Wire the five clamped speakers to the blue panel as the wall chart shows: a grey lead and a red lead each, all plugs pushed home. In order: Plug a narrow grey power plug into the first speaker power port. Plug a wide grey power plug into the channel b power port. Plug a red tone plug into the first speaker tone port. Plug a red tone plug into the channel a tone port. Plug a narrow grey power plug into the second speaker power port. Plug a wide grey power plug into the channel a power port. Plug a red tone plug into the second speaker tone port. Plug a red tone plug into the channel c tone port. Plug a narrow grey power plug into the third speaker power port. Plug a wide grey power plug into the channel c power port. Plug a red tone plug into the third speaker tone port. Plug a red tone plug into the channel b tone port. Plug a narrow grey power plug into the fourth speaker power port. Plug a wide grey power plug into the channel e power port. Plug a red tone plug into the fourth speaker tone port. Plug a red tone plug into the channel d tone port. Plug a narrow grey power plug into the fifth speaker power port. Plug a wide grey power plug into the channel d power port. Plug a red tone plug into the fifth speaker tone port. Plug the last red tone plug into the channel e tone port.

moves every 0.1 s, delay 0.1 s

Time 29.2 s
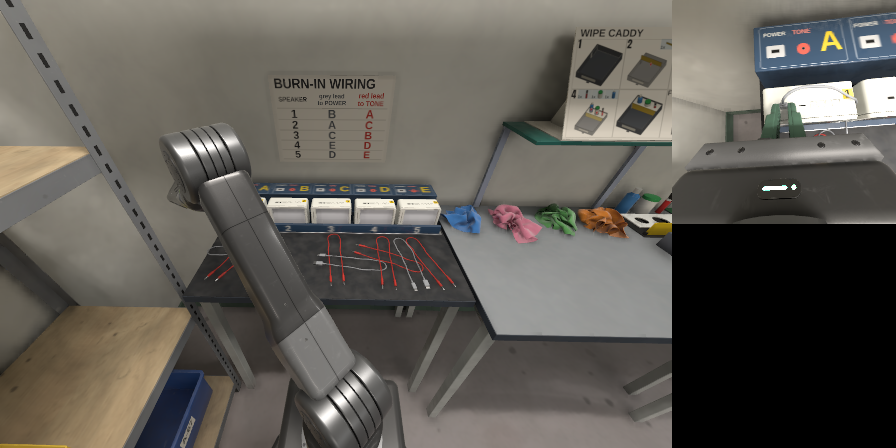C538 R404623446502578563600500497011e450540341 E503538

hold
R501502499
R501500499499499500514
R501500499499499500513
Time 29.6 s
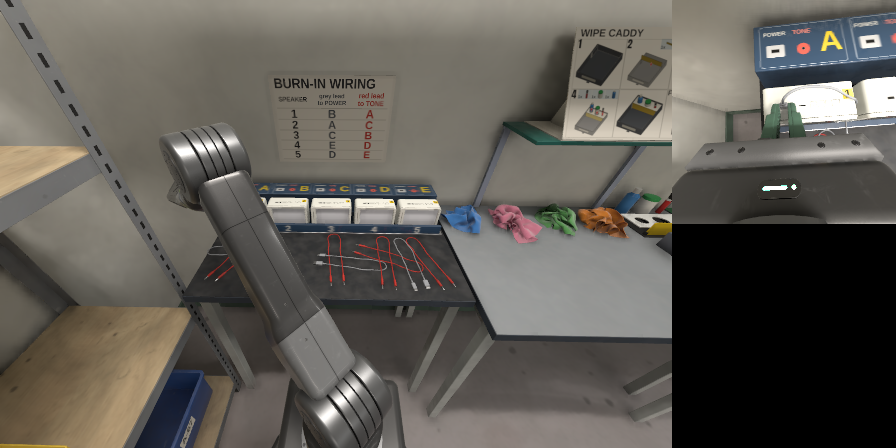C538 R404623446502578563600500497011e450540341 E503538

hold
hold
hold
hold
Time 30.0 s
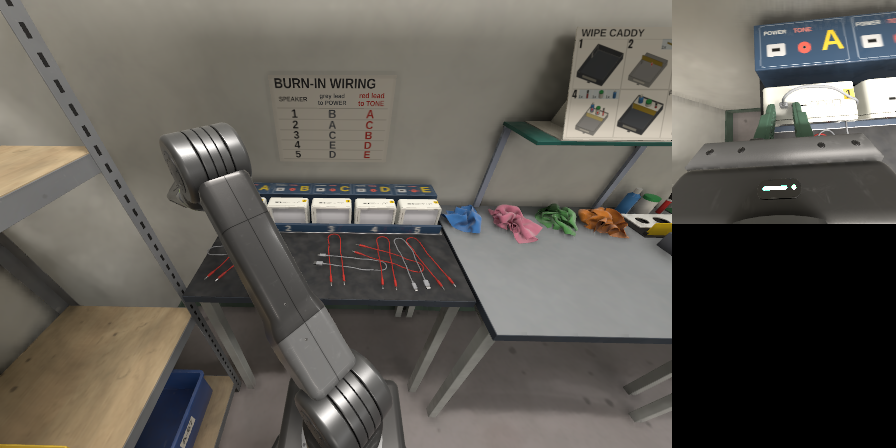C538 R404624446502578562600499498024e451540341 E503538

R501497498
R502488490499500500500
R503478481498500500500
R507470472494498500500
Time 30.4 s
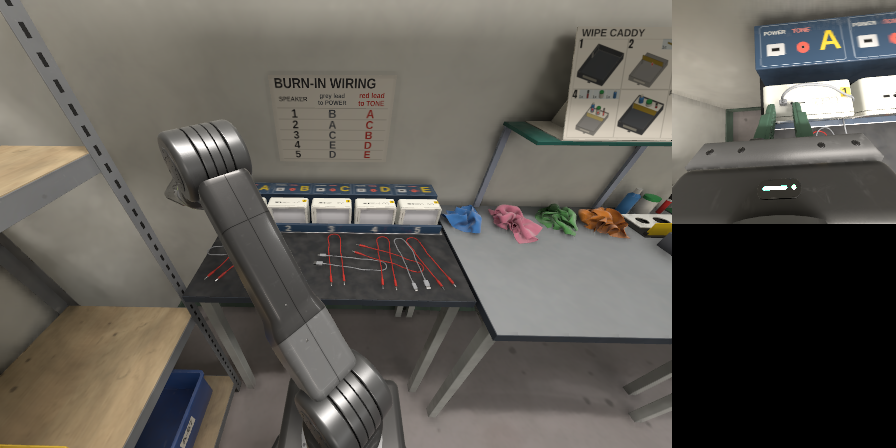C538 R405620443502579561600499498024e451538339 E503538

R511469467489496500500
R515472467485495500500
R517477469483495499500
R518482472483494499500
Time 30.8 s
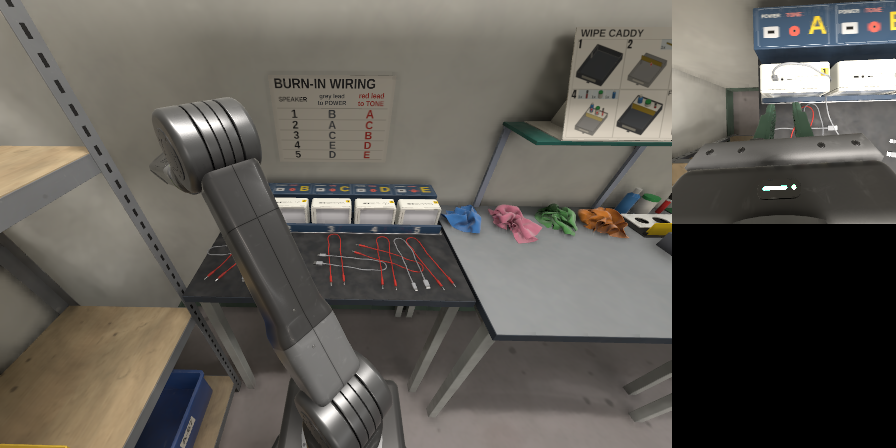C538 R409608430499588547600500504024e459529331 E503538

R518486473482494499500
R519488474482494498500
R519490474482494498540
R520491474482494497540
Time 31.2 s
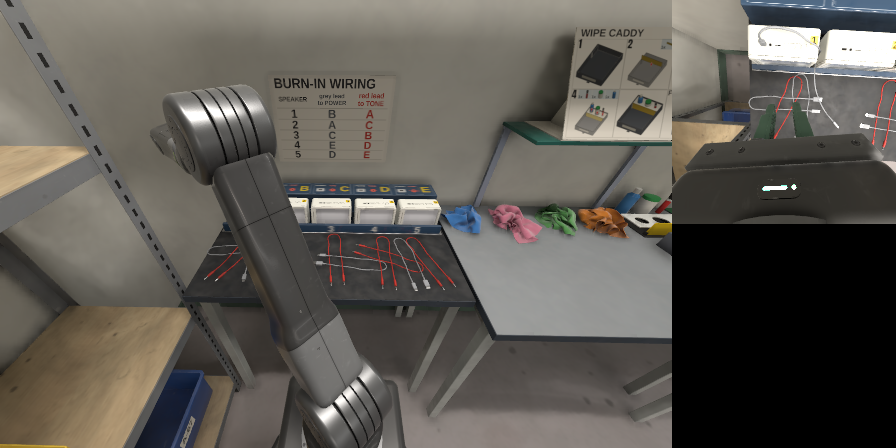C538 R417603418497597523599500513024e465525328 E503538

R520493474482494497540
R520496475483495496540
R519498477483495496540
R516502480483494496540
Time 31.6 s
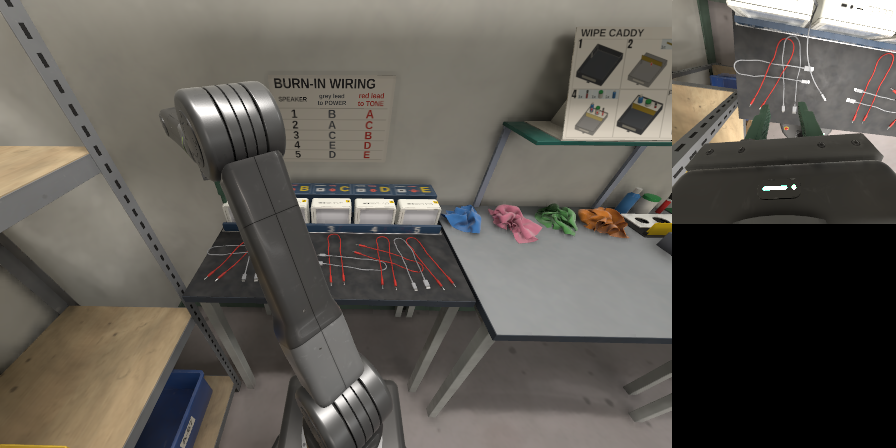C538 R425600407501600497598499522051e468524328 E503538

R513506484484495496540
R509509489487496496540
R506510493490497497540
R504506496495498498530
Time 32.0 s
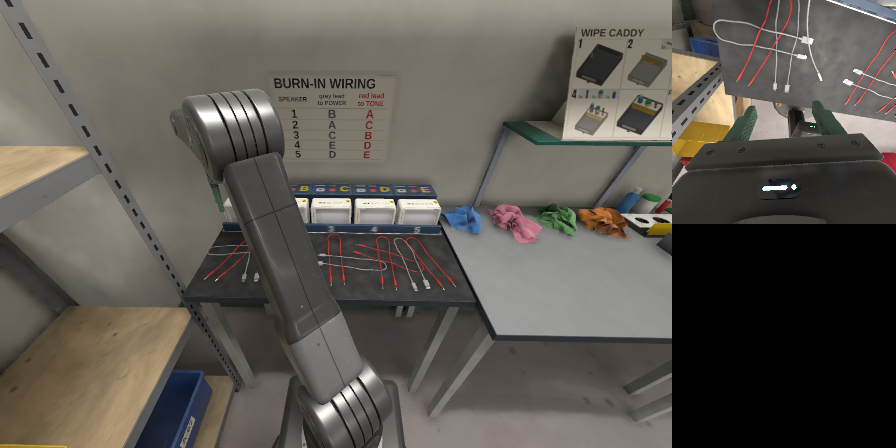C538 R429603401507597476596500529091e466527333 E503538

R502501498498499500500
hold
R501500500500500500500
hold
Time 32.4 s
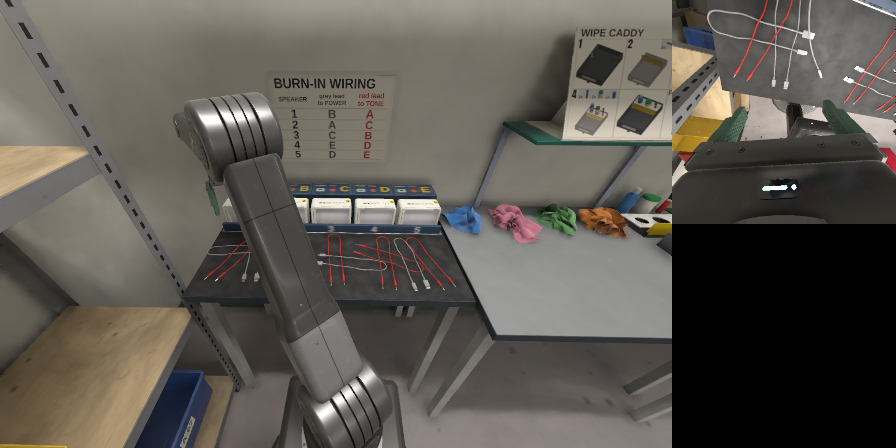C538 R430604401508596473595500530110e466528335 E503538

R501499499
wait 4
R507505500496497499460
R514512501492493497460
R520518503489490496460
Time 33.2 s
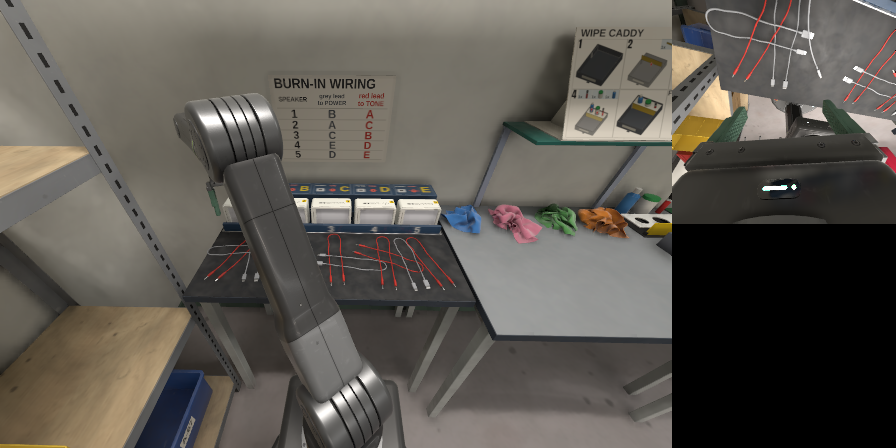C538 R431605401510595471595500532110e465529337 E503538

R523521503488489495500
R525525503488488493460
R524528502488488493460
R523534502488488492460
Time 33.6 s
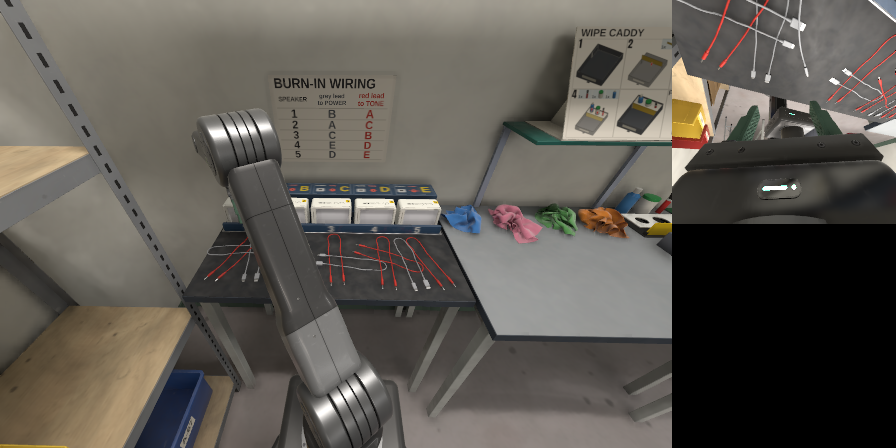C538 R440615403523588458588500547070e462536346 E503538

R523538503488488492460
R518542503489489492472
R514542502491491493500
R508537500494493495500
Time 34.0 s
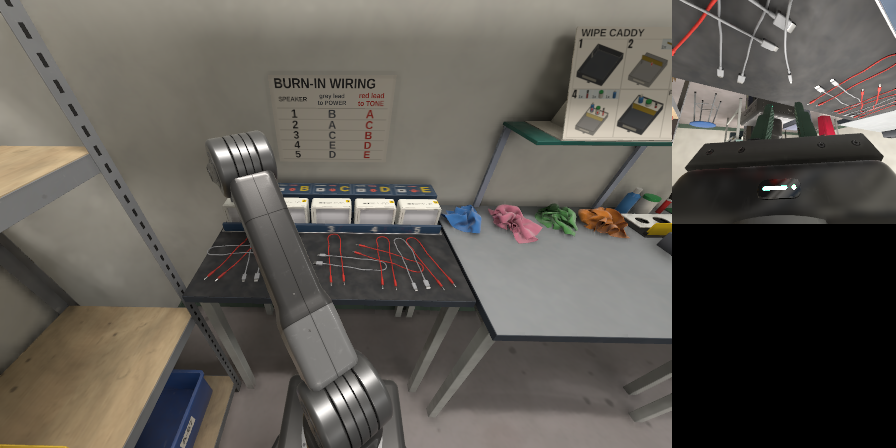C538 R449631404540575448579500562030e457549356 E503538

R504529499497495496500
R502516499
R501504499500499500500
R501499499
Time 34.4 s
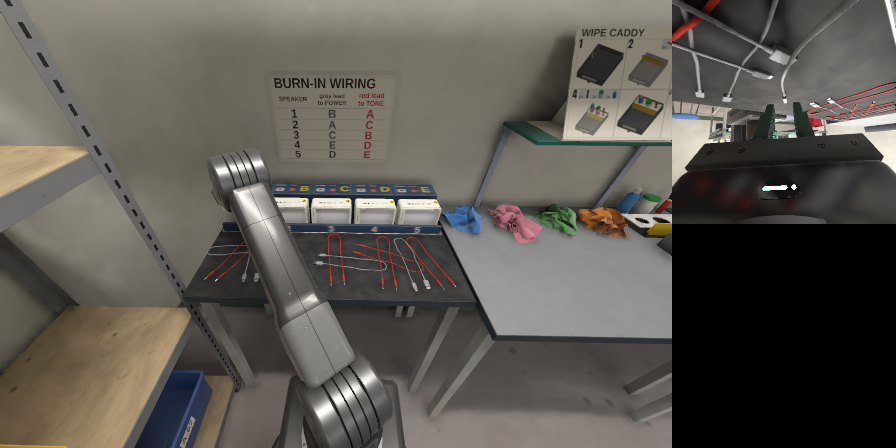C538 R451645404549569447574500567026e453557361 E503538

hold
hold
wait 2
R508504492
R515510485
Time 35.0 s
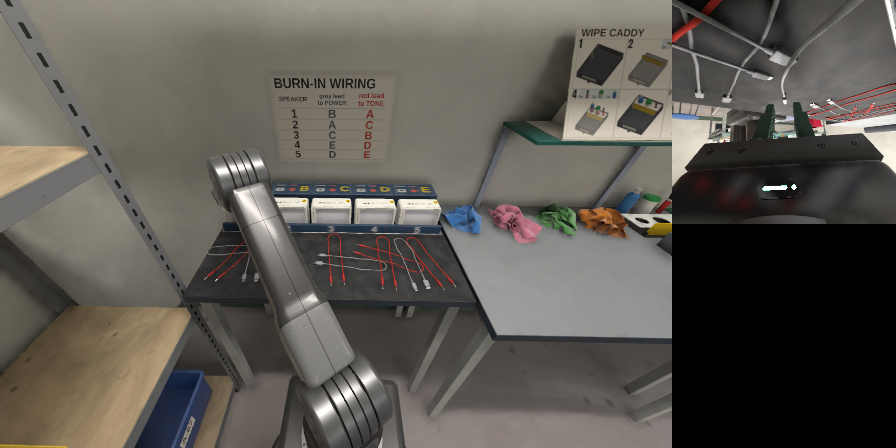C538 R452645404549570447574500568026e453557361 E503538

R516513483
R513513486
R509512491500499500500
R505509495
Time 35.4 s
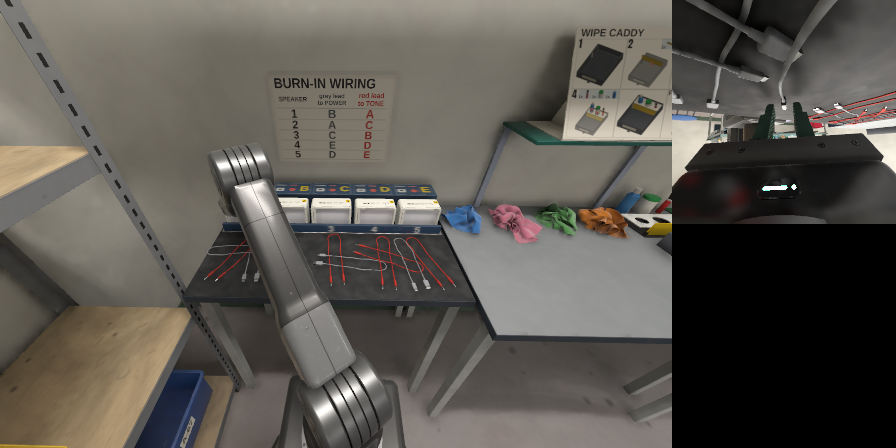C538 R458651398549569447574500568026e454554360 E503538

R502505498
R501501499
hold
R501499499500500500474
hold
